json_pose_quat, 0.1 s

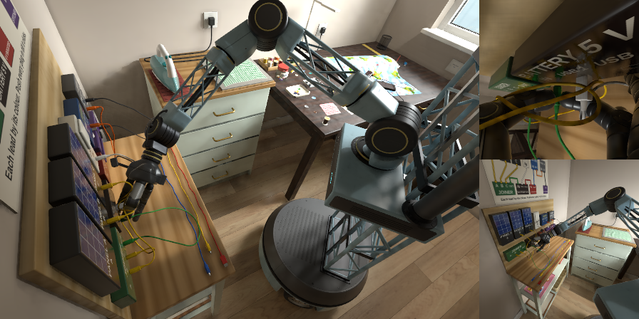R 706 502 862, -7 89 -46, 49 -37 -79, 4, tips 0 -16 159, 30 95 176, 0 11 161, -30 95 176. Base. Camera 335 702 1519, 18 -64 -75, -92 -37 10
{"arm": {"position": [0.706, 0.502, 0.862], "rotation": [0.511, -0.820, -0.237, -0.102], "gripper": 0.004, "thumb": [0.000, -0.016, 0.159], "index": [0.030, 0.095, 0.176], "middle": [0.000, 0.011, 0.161], "ring": [-0.030, 0.095, 0.176]}, "base": [0.000, 0.000, 0.000]}

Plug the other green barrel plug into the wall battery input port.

{"arm": {"position": [0.709, 0.505, 0.862], "rotation": [0.510, -0.820, -0.236, -0.103], "gripper": 0.000, "thumb": [0.000, -0.006, 0.153], "index": [0.030, 0.094, 0.177], "middle": [0.000, -0.004, 0.152], "ring": [-0.030, 0.093, 0.177]}, "base": [0.000, 0.000, 0.001]}
